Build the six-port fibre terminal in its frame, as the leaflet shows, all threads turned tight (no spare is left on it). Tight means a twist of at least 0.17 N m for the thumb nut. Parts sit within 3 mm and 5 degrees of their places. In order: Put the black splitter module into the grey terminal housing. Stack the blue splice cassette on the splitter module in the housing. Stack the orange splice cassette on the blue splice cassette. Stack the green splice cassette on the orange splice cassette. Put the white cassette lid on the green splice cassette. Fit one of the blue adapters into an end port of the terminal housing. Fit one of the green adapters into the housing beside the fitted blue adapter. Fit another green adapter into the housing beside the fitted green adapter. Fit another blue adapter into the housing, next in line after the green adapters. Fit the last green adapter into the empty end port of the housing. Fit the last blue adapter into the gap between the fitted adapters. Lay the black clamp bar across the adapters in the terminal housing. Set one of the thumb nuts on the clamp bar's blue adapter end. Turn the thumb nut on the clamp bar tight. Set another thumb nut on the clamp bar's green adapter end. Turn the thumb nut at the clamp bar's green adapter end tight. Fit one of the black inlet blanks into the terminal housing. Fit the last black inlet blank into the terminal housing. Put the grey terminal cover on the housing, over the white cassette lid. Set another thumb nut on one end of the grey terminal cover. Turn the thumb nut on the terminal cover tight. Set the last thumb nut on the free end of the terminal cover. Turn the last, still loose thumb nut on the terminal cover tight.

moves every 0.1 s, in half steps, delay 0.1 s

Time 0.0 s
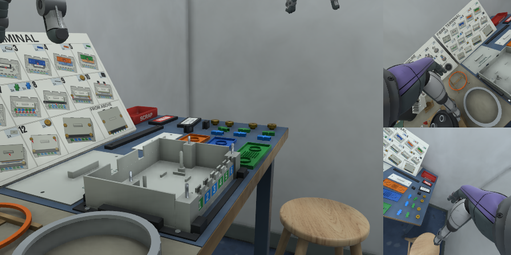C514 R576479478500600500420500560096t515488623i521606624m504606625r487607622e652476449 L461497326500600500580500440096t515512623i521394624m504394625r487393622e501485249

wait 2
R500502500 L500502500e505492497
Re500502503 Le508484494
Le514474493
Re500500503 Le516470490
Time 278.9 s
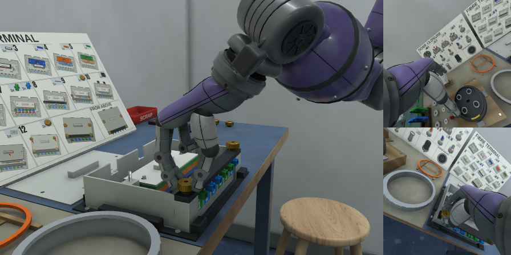C514 R497543350500600500412500548013t515533624i525560625m506560625r490544556e573514389 L446497287500600500591500458096t515512623i521394624m504394625r487393622e511440215

R500500500500492500500t499499500i500501500m500501500
R500502500500490500500t500499500i500501500m500501500
R501502498500484500500t500499500i500502500m500502500
R501500498500472500500t500498500i500502500m500503500
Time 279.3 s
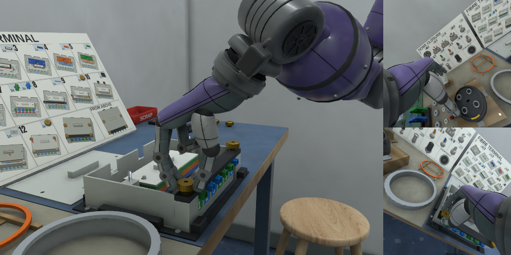C514 R497543350500600500410500543017t515530625i525563626m506562625r490543556e573513391 L446497287500600500591500458096t515512623i521394624m504394625r487393622e511440215

R500500500500448500500t500494500i499506500m500507500r500499503e500478560
R498500499500416500500t500495500m500507500r500499505
R499500502500394500500t500498500i499503500m500504500r500499505
R500500503498386499500m500500499r500499505
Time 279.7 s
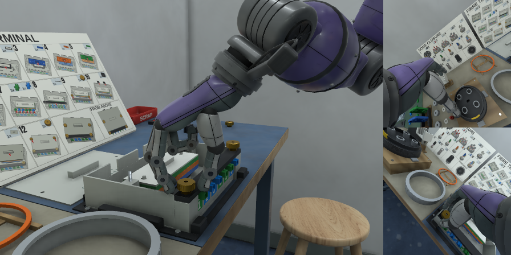C514 R497543350500600501400500499029t515525625i524568626m506569626r490541560e573509402 L446497287500600500591500458096t515512623i521394624m504394625r487393622e512440215

R500500503498386499500m500498500r500499504
R499498502498386499500r500499503
R499498502498384499500
R497498503497388497500r500500501
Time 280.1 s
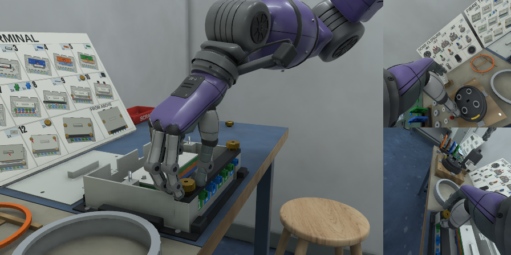C514 R497543350500600501431501428028t515526625i524569626m506568625r490540565e566495420 L446497287500600500591500458096t515512623i521394624m504394625r487393622e511440215

R497498503497388497500
R497498500497386500500
R498498499498386499500t500506500i500493500m500495500
R500498497498384499500
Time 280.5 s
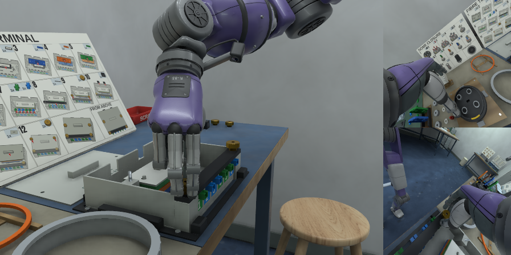C514 R497543351499600500502500400027t515526625i524568626m506568626r490540566e551484422 L446497287500600500591500458096t515512623i521394624m504394625r487393622e511440215

R500498497498394499500t500506500i500492500m500494500
R501500498500414497500t500503500i500492500m500494500
R500498500501442498500t499500499i500492499m500499499
Rt500513496i499493497m500495497r500500499
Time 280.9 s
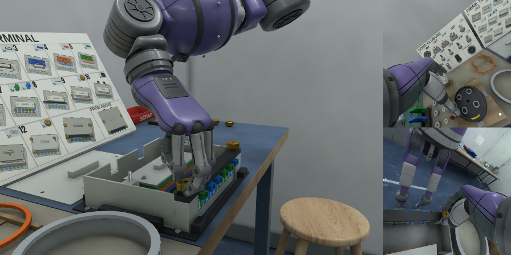C514 R497543350500600499564499423016t516529625i524559627m506562626r490540566e537481410 L446497287500600500591500458096t515512623i521394624m504394625r487393622e511440215

R500500500500492500500t501527490i497489495m499489495r500500497
Rt502530488i497488494m499488494
Rt502526490i497489495m499489495r500500497
R500498497501502498500t502528488i497487494m500487494r500500497
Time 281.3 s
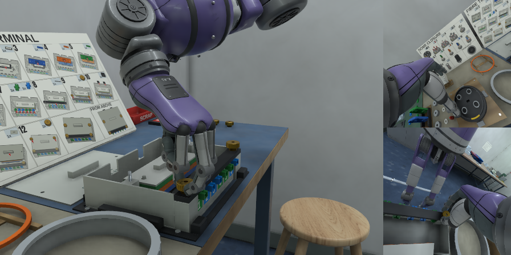C514 R497543351500600499569500428013t516532624i524558625m506561625r490540563e535480408 L446497287500600500591500458096t515512623i521394624m504394625r487393622e511440215

R500498497501516498500t502530487i497486494
R500498497500534500500t503533485i497484494m500485493r500501497
R500498497499558502500t503534484i497483493m499484492e538508542
R498498499500576500500r500501497
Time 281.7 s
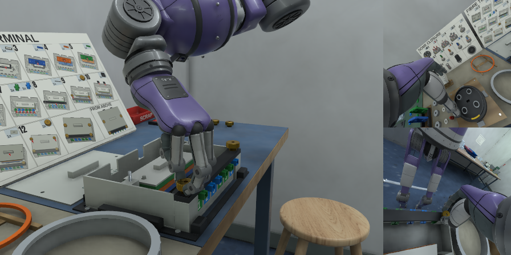C514 R497543351500600500557500418013t516532624i524558625m507561625r490541559e537481410 L446497287500600500591500458096t515512623i521394624m504394625r487393622e511440215

R498498499500586500500
R500498500500588500500
R500500500500590500500i496484493r500501499
R500500500500588500500
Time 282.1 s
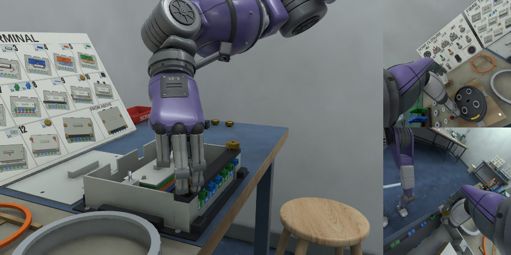C514 R497543350500600500500500400012t516532624i525558625m507562625r490542557e548484420 L446497287500600500591500458096t515512623i521394624m504394625r487393622e512440215

R500498500499588502500
R500498500499588502500
R500500500500590500500
R498498499500588500500
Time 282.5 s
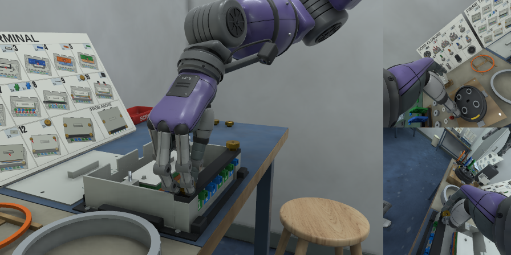C514 R497543350500600500442500419012t512533624i525557625m506562625r490543556e560488424 L446497287500600500591500458096t515512623i521394624m504394625r487393622e512440215

R497498500500588500500t508526490i496488496m499485494r500501499
R497498500500588500500t510523492i497490496m499486494
R497500503502592501500
R497500503502586501500t512527489i497488495m499484493
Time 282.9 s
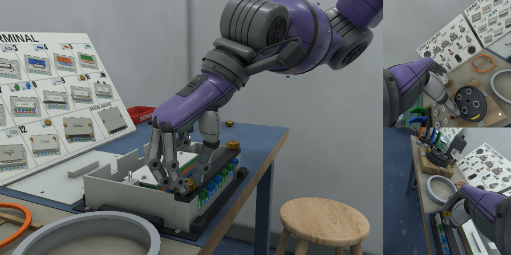C514 R497543350500600499406500467012t510533624i525556625m506563625r490543556e569499417 L446497287500600500591500458096t515512623i521394624m504394625r487393622e512440215

R497498503502566501500t513531487i496488495m499483492
R500500500500484500500t514532486i496487494m499482491
Rt515532486
Rt515532486i497486494
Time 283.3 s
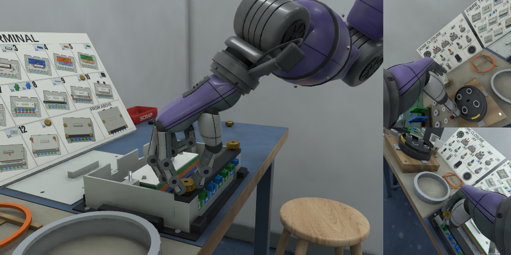C514 R497543350500600499401500485011t511533624i524557625m504562625r490544555e572506408 L446497287500600500591500458096t515512623i521394624m504394625r487393622e511440215

hold
hold
Rt509523491i496489496m501488495
Rt503507498i498497499m500496499
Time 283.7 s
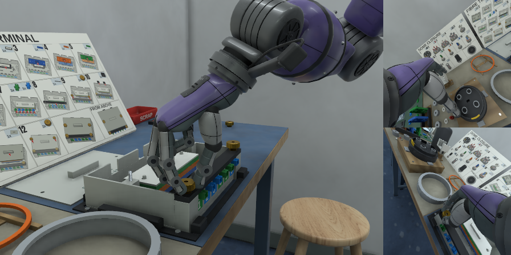C514 R497543350500600499402500482012t512533624i525558625m505562625r490544555e572504411 L446497287500600500591500458096t515512623i521394624m504394625r487393622e511440215

Rt500499500i500501500m500501500
R500500500t500499500i500501500
Rt501499500i500502500m500502500
Rt501498500i500502500m500502500
Rt501497500i500503500m499503500
Ri500503499m500502499
R500500500500498500500t501497500i500504500m500502500r500499501
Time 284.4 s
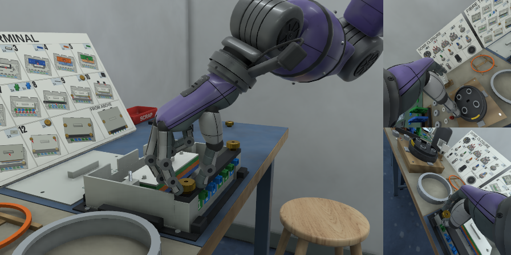C514 R497543350500600499402500482020t512529624i525562625m504566625r490544555e572504411 L446497287500600500591500458096t515512623i521394624m504394625r487393622e511440215

R500500500500484500500t502497500i499506500m501502500r500498505
R499498502503464500500m502501500r500497506
R499498502503442500500r500498507
R499498502500432500500t501500500i499501500m501500500r500499505e470448553
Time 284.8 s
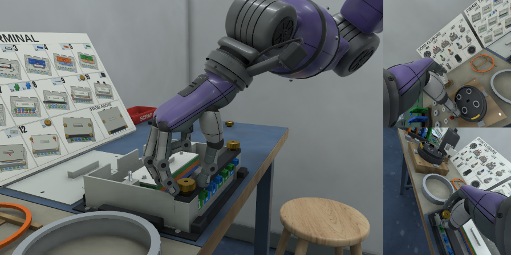C514 R497543350500600501406500466027t514525624i525568625m505568625r490541561e571502414 L446497287500600500591500458096t515512623i521394624m504394625r487393622e511440215

R499498502498432499500r500500504
R499498502498444499500
R500500500497468500500
R500500500
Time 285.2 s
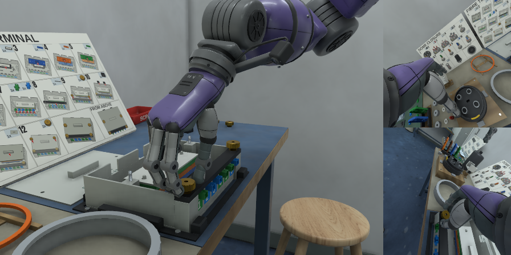C514 R497543350500600501429501430027t514526624i524568625m506568625r490540566e564492422 L446497287500600500591500458096t515512623i521394624m504394625r487393622e511440215

R501500498500498500500
hold
R500500500
hold
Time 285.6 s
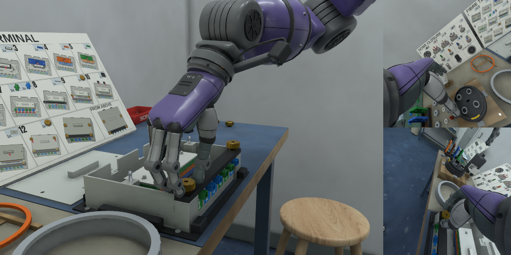C514 R497543350500600500430500428027t514526624i524568625m506568625r490540566e564491423 L446497287500600500591500458096t515512623i521394624m504394625r487393622e511440215

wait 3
R500502503t501502500i500498500m500498500
Rt501504500i500496500m500496500
Rt500504500i500496500m500496500
Rt500504500i500496500m500496500
Rt500503500i500496500m500496500
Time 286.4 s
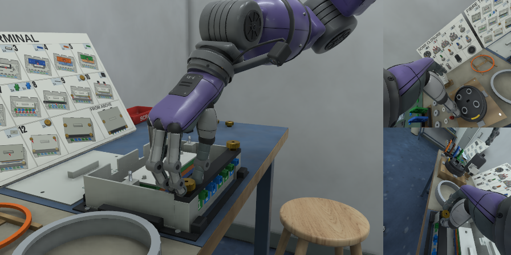C514 R497543351500600500430500429021t515529624i524565625m506564625r490540566e564491423 L446497287500600500591500458096t515512623i521394624m504394625r487393622e511440215

Rt500499500i500495500m500495500
Rt500505499i500498499m500498499
Rt502519494i498492497m500492496r500500498
Rt503532487i498487495m500487493r500500497
Rt504533485i497485494m499485493
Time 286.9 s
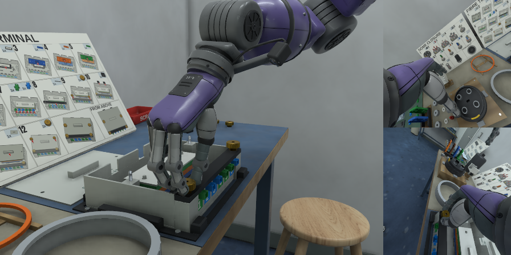C514 R497543351500600500430500429015t515531624i523562625m506561625r490540565e564491423 L446497287500600500591500458096t515512623i521394624m504394625r487393622e511440215

R500500500500502500500i497483494m499484493r500500497
R498500499500514500500r500500497
R497500500500530500500
R499500502500540500500t501525490i499487495m500487494r500501497
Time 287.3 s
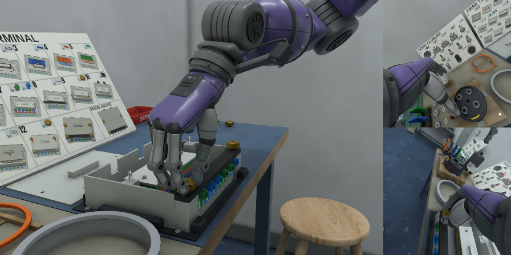C514 R497543351500600500426500433013t516533624i523561625m506561625r490540561e565492423 L446497287500600500591500458096t515512623i521394624m504394625r487393622e511440215

R499500502500540500500t501522492i499490496m500488495
R499500502500540500500t503526490i498489496m499486494r500501497
R499500502500540500500t504524491i498490497
R499500502502542501500t506528488i497489496m498484492r500501498
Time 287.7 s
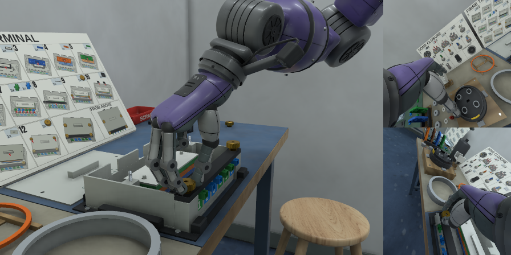C514 R497543350500600500410500457014t513532624i524559625m507563626r490542557e569498418 L446497287500600500591500458096t515512623i521394624m504394625r487393622e512440215

R499500502502538501500t507531486i497488495m499482491
R499500502500526500500t509532485i497487494r500501499
Rt510531486
Rt511531486
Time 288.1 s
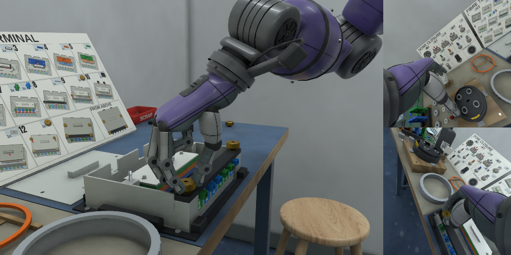C514 R497543350500600499403500477012t510533623i525558624m507562625r490543556e571503413 L446497287500600500591500458096t515512623i521394624m504394625r487393622e511440215

hold
R499498502503500500500
R499498502503508500500t512531486m498482491e495500496
R499500502500516500500
R499500502500522500500
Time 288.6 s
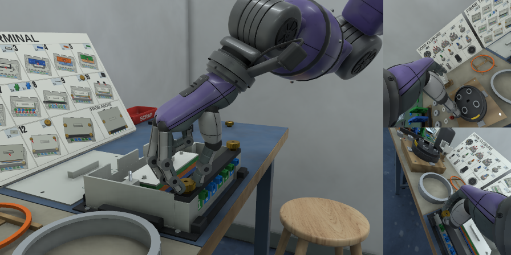C514 R497543350500600501402500479012t511533623i525558624m506562625r490543556e571503412 L446497287500600500591500458096t515512623i521394624m504394625r487393622e511440215

R497498503500522500500t513531486i496487495
R497498503500516500500
Rt515531485
hold
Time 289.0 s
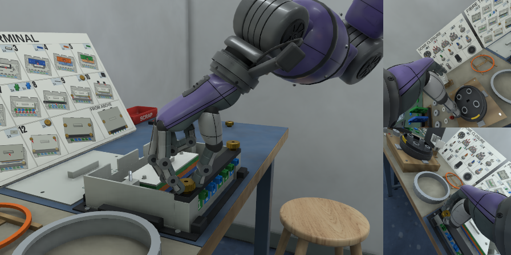C514 R497543350500600500400500492011t510534623i525558624m505561625r490543556e572505409 L446497287500600500591500458096t515512623i521394624m504394625r487393622e511440215

hold
R500500500500500500500
Rt516531485i495486494
hold
R499500502
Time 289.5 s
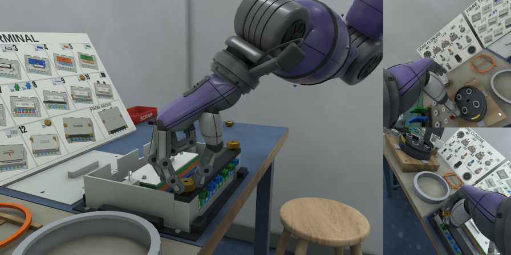C514 R497543350500600500400500492011t511534623i525559624m505562625r490543556e572505409 L446497287500600500591500458096t515512623i521394624m504394625r487393622e511440215

Rt510520493i498491497m501489495
Rt501504499i500498499m500498499
Rt499500500i501500500m500501500
Rt499499500i500501500m500501500
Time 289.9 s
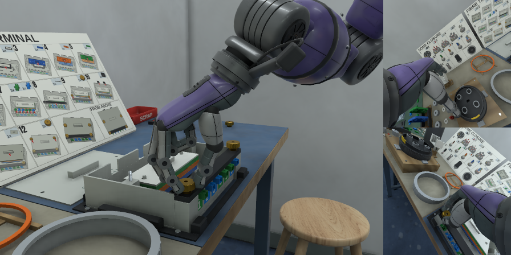C514 R497543350500600499400500492013t512533623i524559625m505562625r490543556e572505409 L446497287500600500591500458096t515512623i521394624m504394625r487393622e511440215

Rt500499500i500502500m500501500
Rt501498500i499503500m500502500
Rt502493500i500507500m500506500r500499503
Rt503493500i499508500m501505500r500498506
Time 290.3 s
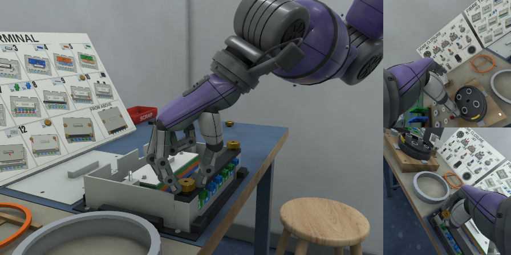C514 R497543350500600500400500493018t511531624i525562625m504564625r490543556e572505409 L446497287500600500591500458096t515512623i521394624m504394625r487393622e511440215

Rt503496500m501502500r500497507
Ri499502500m501500500r500499505
Rt501500501m501500500r500500504
Rt501500501i500499500
